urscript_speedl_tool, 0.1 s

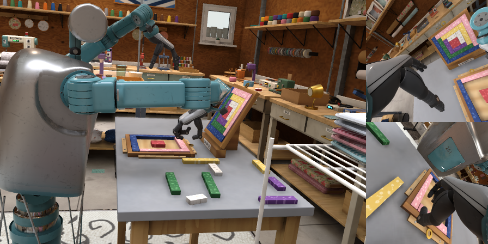R 46 353 1218, 0 99 14, -98 3 -18, 19, tips 17 23 106, 17 71 108, 6 44 74. L -71 99 1413, 0 100 0, -88 0 -48, 96, tips 15 12 123, 21 -106 124, 4 -106 125. Base. Camera 411, 2 23 97, 100 -8 0

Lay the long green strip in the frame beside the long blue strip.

speedl(in_tool([0.216, -0.018, -0.027, -0.02, 0.12, 0.05]), a=5) # right
rq_move(204) # right
set_thumb([0.000, 0.000, 0.000]) # right
set_index([0.000, 0.000, 0.000]) # right
set_middle([0.000, 0.000, 0.000]) # right
speedl(in_tool([0.000, 0.000, 0.000, 0.00, 0.00, 0.00]), a=5) # left
rq_move(0) # left
set_thumb([0.000, 0.000, 0.000]) # left
set_index([0.000, 0.000, 0.000]) # left
set_middle([0.000, 0.000, 0.000]) # left
set_base([0.000, 0.000, 0.00])
